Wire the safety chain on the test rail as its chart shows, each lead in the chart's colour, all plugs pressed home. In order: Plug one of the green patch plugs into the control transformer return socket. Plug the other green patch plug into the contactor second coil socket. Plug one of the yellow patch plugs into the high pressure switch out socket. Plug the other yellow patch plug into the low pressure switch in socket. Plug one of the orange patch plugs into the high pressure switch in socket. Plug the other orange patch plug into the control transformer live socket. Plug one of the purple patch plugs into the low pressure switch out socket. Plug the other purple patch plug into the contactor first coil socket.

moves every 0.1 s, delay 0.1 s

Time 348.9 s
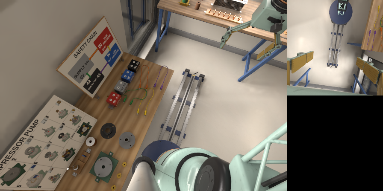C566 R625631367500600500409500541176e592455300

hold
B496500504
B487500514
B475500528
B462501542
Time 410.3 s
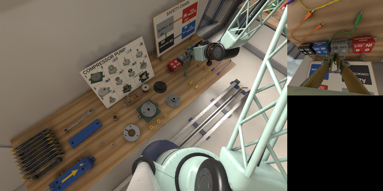C566 R582682413481574564405503468012e595502350

R500505500
R500505499
hold
hold
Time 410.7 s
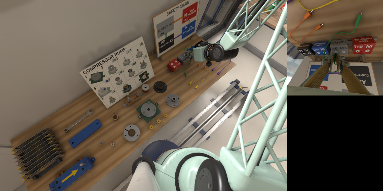C566 R581684413480574564405503468012e595503350

R501502500
hold
hold
R500505500
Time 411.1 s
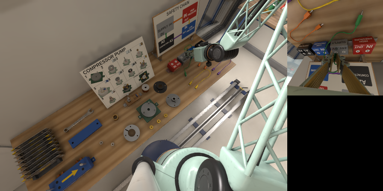C566 R581684413480574564405502468012e596503351

R499509500
R499513501
R500514501
R500516501
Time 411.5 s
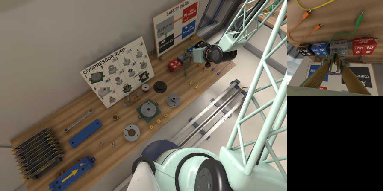C566 R581685414480573566405503468012e596506353

R500518501
hold
hold
hold
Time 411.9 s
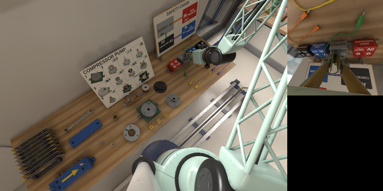C566 R581687414479572566405503468012e597508354

R500506501
R500501501
R500499501
R500497500
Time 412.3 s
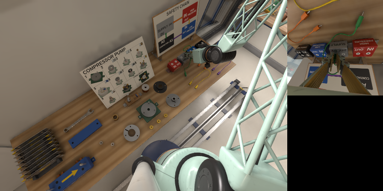C566 R581687413480575564405503468012e595506352

hold
hold
R501497500500500500510
hold
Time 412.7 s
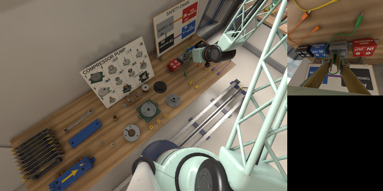C566 R581687413481575564405503468012e595506352

hold
hold
hold
hold
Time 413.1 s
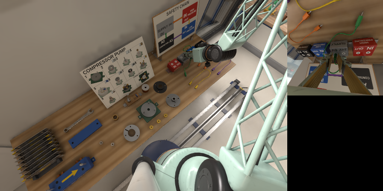C566 R581686413481575564405503468022e595505352

hold
hold
R502491493
R503481487499501500500
R504475483494501496500
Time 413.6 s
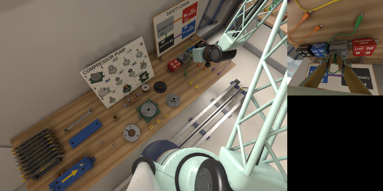C566 R581684411481575564405503469022e595501349

R503476485488501491500
R501479486483501489500
R500482486482501489500
R499488488481501489500
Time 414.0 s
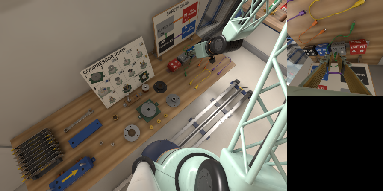C566 R583674405491585551405508469022e583484339

R497491487480501489508
R496494486480502490500
R496498486480502491516
R496502486479502492500
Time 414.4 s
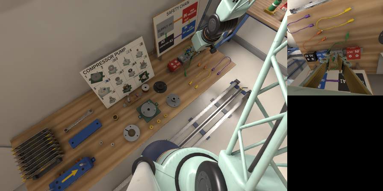C566 R582671399503596527406513467027e571479337

R496504487479501493511
R494508485479501494500
R494511485480501494507
R494514486480501495500
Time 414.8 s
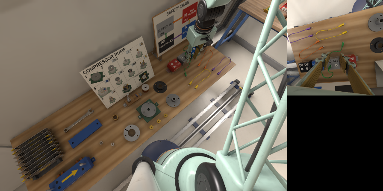C566 R580673393511599502407511466045e565482341

R495516486479501495500
R495518488479501496500
R494520489480501496500
R496522491480501496500
